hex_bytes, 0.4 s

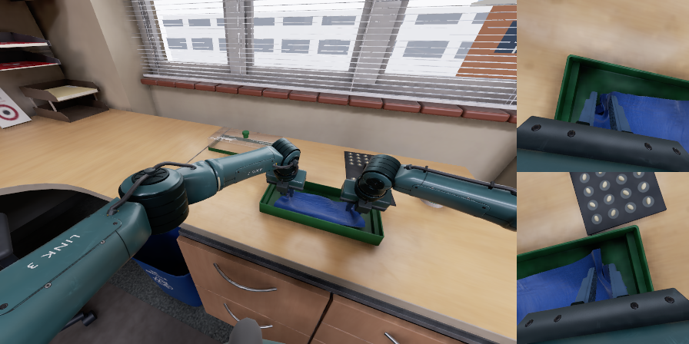R 293 440 416, 13 92 36, 93 1 -37, 22. L 96 440 493, 15 92 35, 93 -1 -38, 22. Base. Head -3 36. Camera 1202, 0 59 81, 100 0 0

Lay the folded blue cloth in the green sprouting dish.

80287881C7FB7F8800AED8047898127F47FC7F8AF9800800800800800
